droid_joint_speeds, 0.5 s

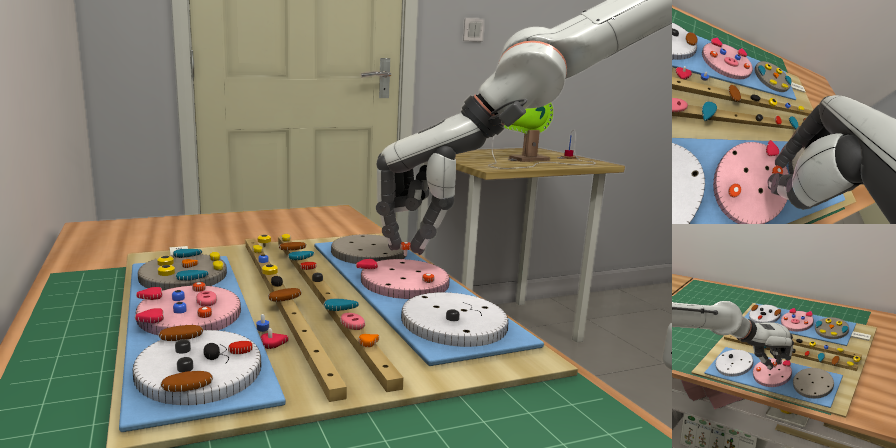R joints 25 -3 122 -25 23 19, 561 -241 79, 7 -5 -100, 82 -57 9, 3, tips 21 48 177, 23 80 179, 9 63 92, -14 59 82, -31 59 74. Torso joints 270. Base. Camera 909 497 321, -30 -92 -26, -95 31 1

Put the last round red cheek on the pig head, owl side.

[0.20, 0.04, 0.01, 0.75, -0.11, -0.93, 1.00, 0.000, 0.000, 0.000, 0.000, 0.000, 0.000, 0.000, 0.000, 0.000, 0.000, 0.000, 0.000, 0.000, 0.000, 0.000, 0.000, 0.000, 0.000, 0.000]
